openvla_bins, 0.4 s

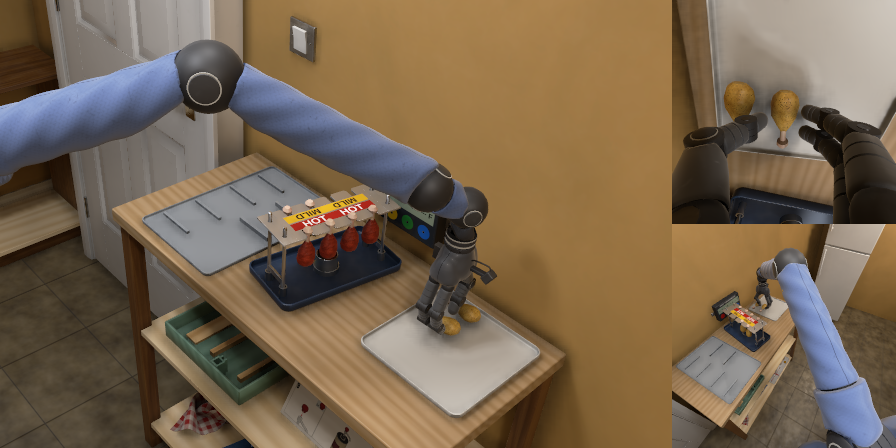R 220 182 1600, -8 80 59, -68 39 -62, 42, tips 0 -33 176, 15 32 178, -15 32 178. Base. Camera 1103, 6 -81 -58

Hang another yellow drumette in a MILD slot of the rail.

127 137 134 128 128 128 54 128 133 127 128 124 127 128 125 127 128 128 128
